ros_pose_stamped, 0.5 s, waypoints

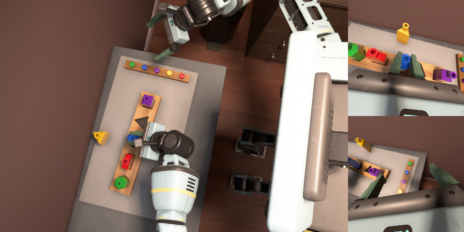R 595 -295 207, 64 30 -70, 42 -91 0, 110. L 611 28 140, 74 -2 -67, -3 -100 0, 21. Base. Camera 453 90 1076, 4 -17 -98, -98 -19 -1
right_pose: {position: {x: 0.5951, y: -0.2952, z: 0.2069}, orientation: {x: -0.901, y: -0.201, z: -0.375, w: 0.082}}
right_gripper: {position: 0.1100}
left_pose: {position: {x: 0.6105, y: 0.0281, z: 0.1402}, orientation: {x: 0.913, y: -0.012, z: 0.407, w: 0.005}}
left_gripper: {position: 0.0205}
base: {forward: 0.0000, left: 0.0000, turn_left: 0.000}

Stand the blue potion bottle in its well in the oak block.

right_pose: {position: {x: 0.5951, y: -0.2952, z: 0.2068}, orientation: {x: -0.901, y: -0.201, z: -0.375, w: 0.082}}
left_pose: {position: {x: 0.6101, y: 0.0300, z: 0.1322}, orientation: {x: 0.914, y: -0.009, z: 0.406, w: 0.003}}
left_gripper: {position: 0.0002}
base: {forward: -0.0005, left: -0.0004, turn_left: 0.000}
